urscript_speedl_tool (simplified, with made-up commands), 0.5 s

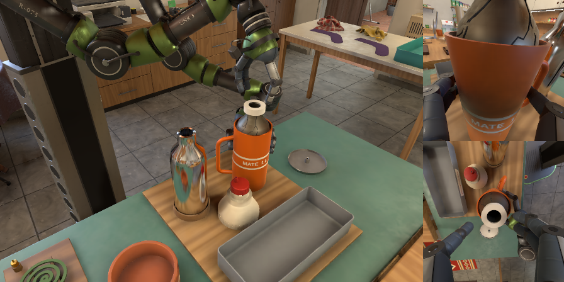R 108 342 679, 0 100 0, -61 0 79, 69, tips 0 -44 145, 12 42 147, -12 42 146. L 106 517 684, -5 19 -98, -100 0 5, 96, tips 0 55 145, 12 -58 146, -12 -58 146. Base. Camera 1520, -1 59 81, 100 1 0

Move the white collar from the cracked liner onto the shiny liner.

right: speedl(in_tool([-0.001, 0.000, 0.065, 0.01, -0.02, -0.02]), a=5)
right: rq_move(131)
right: set_thumb([0.000, 0.009, 0.000])
right: set_index([0.000, -0.006, 0.000])
right: set_middle([0.000, -0.006, 0.000])
left: speedl(in_tool([0.000, 0.000, 0.000, 0.00, 0.00, 0.00]), a=5)
left: rq_move(91)
left: set_thumb([0.000, 0.000, 0.000])
left: set_index([0.000, 0.000, 0.000])
left: set_middle([0.000, 0.000, 0.000])
set_base([0.000, 0.000, 0.000])
